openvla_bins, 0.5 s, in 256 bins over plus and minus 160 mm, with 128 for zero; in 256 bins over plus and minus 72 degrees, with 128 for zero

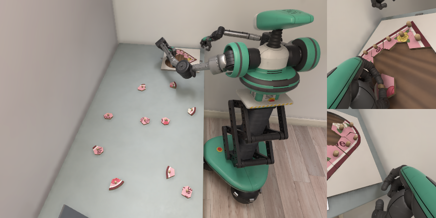R 327 -468 2000, -2 69 73, -60 -59 54, 10, tips 18 29 106, 18 65 108, 7 44 74, -10 40 66, -21 40 59. L 63 -382 1958, 2 68 73, -63 58 -52, 1, tips 18 -34 107, 19 -56 109, 6 -44 67, -10 -41 59, -21 -40 54. Base. Camera 1942, 0 -71 -70

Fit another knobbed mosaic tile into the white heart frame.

128 128 128 128 128 128 28 128 128 128 128 128 128 128 128 128 128 128 128 128 128 128 127 130 131 128 128 128 0 128 130 129 128 126 129 128 128 128 128 128 128 128 128 128 128 128 128
